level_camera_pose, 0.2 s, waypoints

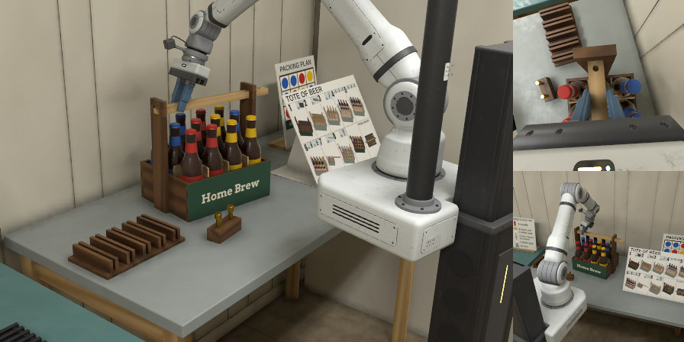R -201 445 1658, -31 91 -28, -67 0 74, 23. Base. Camera 733, 1 35 94, 100 -2 0
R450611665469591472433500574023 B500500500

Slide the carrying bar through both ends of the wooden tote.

R446611661469591472433500574000
